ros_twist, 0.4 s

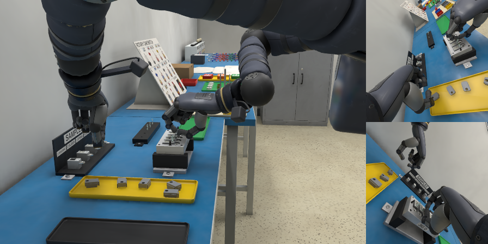R 478 -12 77, 54 -7 -84, 81 30 50, 0, tips 18 37 106, 19 53 108, 7 45 65, -10 41 57, -22 41 52. L 557 167 89, 0 0 -100, -56 83 0, 10, tips 18 -29 107, 17 -65 108, 6 -44 74, -10 -41 66, -21 -39 59. Base. Camera 73 739 331, 44 -86 -26, -89 -45 -1

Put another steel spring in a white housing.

right_twist: {linear: {x: 0.007, y: 0.002, z: -0.003}, angular: {x: -0.22, y: 0.64, z: -0.02}}
right_gripper: {position: 0.000}
right_thumb: {thumb_x: 0.000, thumb_y: 0.000, thumb_z: 0.000}
right_index: {index_x: 0.000, index_y: 0.000, index_z: 0.000}
right_middle: {middle_x: 0.000, middle_y: 0.000, middle_z: 0.000}
right_ring: {ring_x: 0.000, ring_y: 0.000, ring_z: 0.000}
right_little: {little_x: 0.000, little_y: 0.000, little_z: 0.000}
left_twist: {linear: {x: 0.000, y: 0.000, z: 0.000}, angular: {x: 0.00, y: 0.00, z: 0.00}}
left_gripper: {position: 0.011}
left_thumb: {thumb_x: 0.000, thumb_y: 0.000, thumb_z: 0.000}
left_index: {index_x: 0.000, index_y: 0.000, index_z: 0.000}
left_middle: {middle_x: 0.000, middle_y: 0.000, middle_z: 0.000}
left_ring: {ring_x: 0.000, ring_y: 0.000, ring_z: 0.000}
left_little: {little_x: 0.000, little_y: 0.000, little_z: 0.000}
cmd_vel: {linear: {x: 0.000, y: 0.000}, angular: {z: 0.000}}
